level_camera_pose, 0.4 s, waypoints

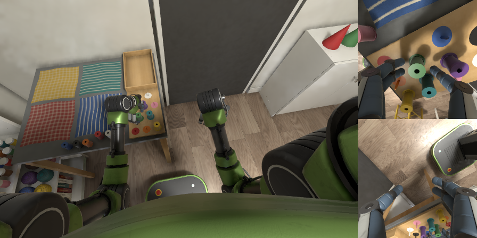R 127 674 354, 0 100 0, -33 0 -94, 60, tips 0 -39 145, 12 38 146, -12 38 146. L -214 760 393, 0 100 0, 34 0 94, 51, tips 0 35 145, 12 -34 146, -12 -33 146. Base. Camera 808, 0 90 44, 100 0 0
R532669338500600500467500406060t500500500i500500500m500500500 L446690348500600500534500594051t500500500i500500500m500500500 B500500500

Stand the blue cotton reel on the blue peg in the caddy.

R532669339500600500467500406061t500499500i500501500m500501500 L446686348501600500533500594052t500501500i500500501m500499500 B500500499
